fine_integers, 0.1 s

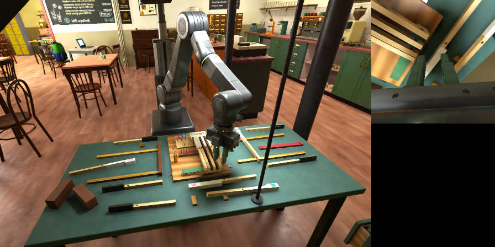R 592 137 851, 3 -5 -100, 80 61 -1, 24. Base. Camera 1131 -67 1323, -86 13 -49, 16 99 -3
59156,13665,85085,13729,27734,-459,2424,0,0,0

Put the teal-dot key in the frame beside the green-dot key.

61940,14750,84948,17027,25864,-449,2424,-1,4,0
